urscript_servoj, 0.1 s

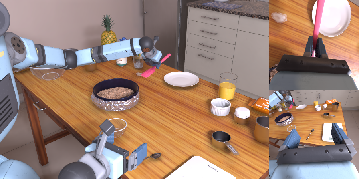R joints 18 10 -18 126 -125 60 -23, 524 -62 1008, 50 86 -12, 87 -50 2, 94. L joints 23 61 -9 86 31 -84 -123, 591 752 896, 30 51 -81, 85 -53 -1, 13. Torso joints 219. Camera 607 -621 1461, -9 88 -46, 100 9 -2
servoj([0.3065, 0.1815, -0.3195, 2.1956, -2.1730, 1.0415, -0.3961]) # right
rq_move(0) # right
servoj([0.3966, 1.0730, -0.1551, 1.5039, 0.5435, -1.4688, -2.1489]) # left
rq_move(221) # left
set_torso([0.219])

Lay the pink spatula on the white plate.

servoj([0.3061, 0.1820, -0.3190, 2.1954, -2.1707, 1.0408, -0.3975]) # right
servoj([0.6026, 0.9918, -0.2549, 1.2777, 0.5310, -1.4149, -2.2941]) # left
rq_move(255) # left
